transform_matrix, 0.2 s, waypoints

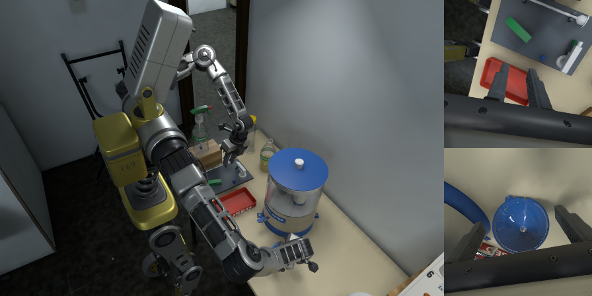R 339 -391 45, 8 45 -89, -78 -52 -33, 105. L 339 7 182, -24 12 -96, 96 15 -22, 27. Base. Camera -144 -829 1151, 35 65 -68, 87 -48 -1
right matrix: 0.615 -0.785 0.077 0.339 -0.725 -0.525 0.446 -0.391 -0.309 -0.330 -0.892 0.045; gripper: 0.105
left matrix: -0.116 0.964 -0.238 0.339 0.982 0.148 0.121 0.007 0.152 -0.220 -0.964 0.182; gripper: 0.027
base: 0.000 0.000 0.000

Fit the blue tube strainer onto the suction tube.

right matrix: 0.614 -0.785 0.077 0.336 -0.726 -0.524 0.445 -0.403 -0.309 -0.329 -0.892 0.071
left matrix: -0.377 0.916 -0.140 0.364 0.915 0.392 0.099 0.012 0.145 -0.091 -0.985 0.131
